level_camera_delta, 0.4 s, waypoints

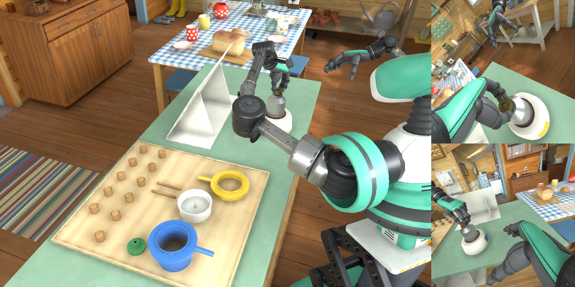R 506 656 1273, -57 65 -50, -68 -4 73, 96, tips 15 -12 123, 21 106 124, 4 106 125, -13 107 122, -28 104 102. L 245 678 1174, -1 100 -2, -70 -2 -71, 26, tips 16 -26 124, 23 -67 124, 6 -67 124, -10 -41 57, -22 -42 51. Base. Camera 858, 0 63 78, 100 0 0

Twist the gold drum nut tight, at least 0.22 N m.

R500501501500500500500t500500500 L499500502500570498485t496481494i500505499m500507498r500498499l500500500
